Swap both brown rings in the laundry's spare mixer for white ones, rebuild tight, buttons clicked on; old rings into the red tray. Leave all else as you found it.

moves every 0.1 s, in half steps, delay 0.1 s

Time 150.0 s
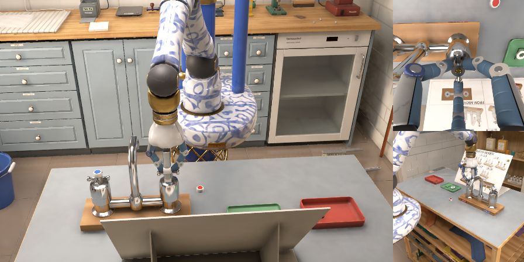C530 R477659469500600500589500454029t500483644i515507644m471517647e486562544

R500504500t500499500i501500500m499500500
Rt500498500i501501500m499500500
Rt500498500i501501500m499500500
Rt500497500i502502500m499501500
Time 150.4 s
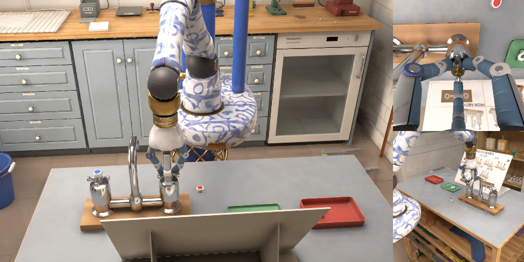C530 R478660469500600500589500454032t500481644i516507644m469518647e486562543

Rt500491501i507505501m496502500
Rt500483501i517512501m491506499
Rt500481502i517512502m490506499
Rm494504499
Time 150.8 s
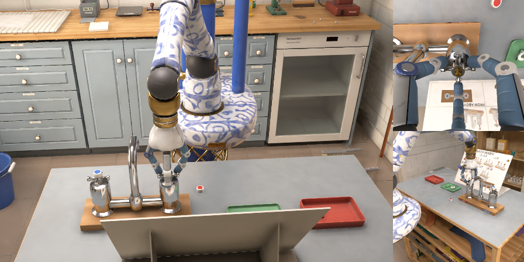C530 R477660469500600500589500454053t500469646i526514645m463521647e486562543

Rm499501500
Rm502499500
Rm504498500
Ri501501500m504497500
hold
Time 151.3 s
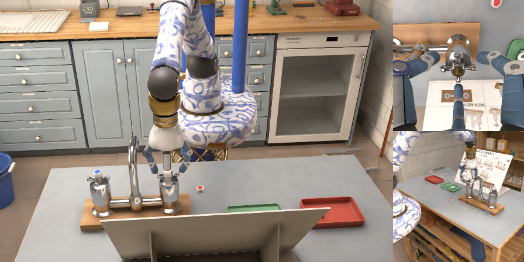C530 R477660469500600500589500454068t500459647i535520646m461523647e486562543

hold
R500484500
R501466502m501500500
R502454504
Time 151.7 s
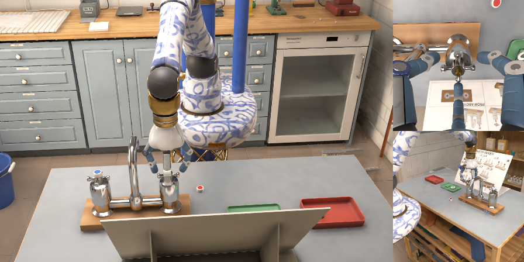C530 R477659469500600499589500454067t500459647i536521646m463521647e486562544

R505454506t500503500i498499500m503499500
R516468519t500509500i493496500m507496500
R528486536t500512500i490494500m510494500
R542510551t500512500i490494500m510494500
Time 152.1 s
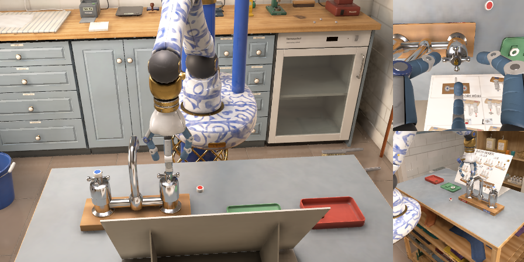C530 R479650471500600499589500454062t500462647i534520646m466520647e488559548

R551534562t500511500i490494500m511494500
R550554565502498499500t500505500i495497500m505497500
R546566560t500504500i496498500m505497500
R541578549t500502499m502499499
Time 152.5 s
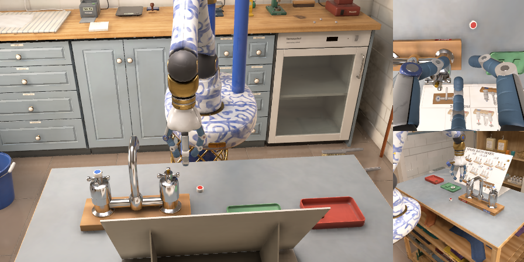C530 R489657484500600499589500455035t500476647i523513646m477513647e492554556

R532586540t500507498i493496498m508495497
R523590529t500501500i500500501m501499500
R515586517t500505499i494496498m507496498
R509566509t500497501i501501501m498501501
